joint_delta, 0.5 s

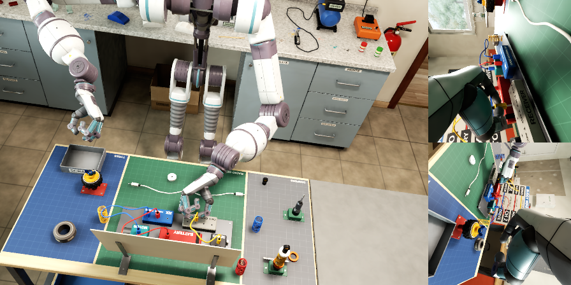R joints 7 85 -19 134 10 -33 4, 571 -374 208, 72 -38 -58, 47 88 0, 12, tips 24 36 133, 26 81 135, 9 54 92. L joints 30 22 -27 103 25 -42 -60, 767 96 79, 81 18 -56, -27 96 -7, 1, tips 25 -42 133, 27 -69 136, 9 -56 80. Torso joints 548. Base. Camera 1475 116 1293, -67 0 -74, -10 99 10

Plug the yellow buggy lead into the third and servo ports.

R501499500499501501499500t500500500i500500499m500500499 L498499497490502507499499t501496498i501505498m500500500 B500500500
